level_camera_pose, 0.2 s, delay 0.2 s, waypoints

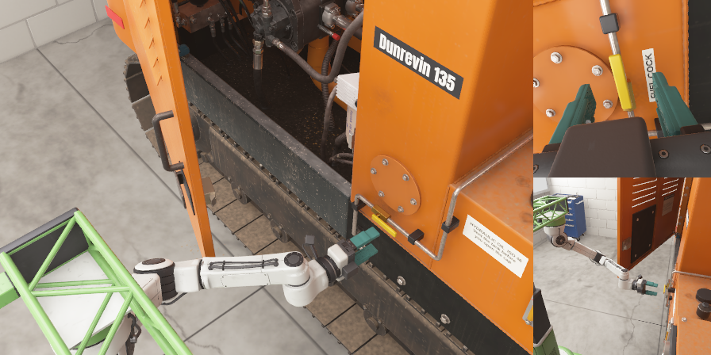R 201 1305 987, 84 -4 54, 2 100 5, 64. Camera 2418, -4 73 68, 100 5 0
R550826497584496554502600505064

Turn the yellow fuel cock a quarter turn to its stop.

R548823501579500562500600499064
